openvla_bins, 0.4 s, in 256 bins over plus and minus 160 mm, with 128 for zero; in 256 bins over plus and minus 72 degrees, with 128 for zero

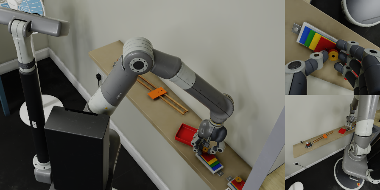R 273 229 1659, -9 68 73, -89 -39 25, 20, tips 0 -21 176, 30 16 176, 0 22 178, -30 16 177. Base. Camera 2268, 8 -69 -72

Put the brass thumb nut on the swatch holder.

126 127 129 124 153 152 7 128 131 127 128 126 128 128 127 128 128 126 127 128 128 128
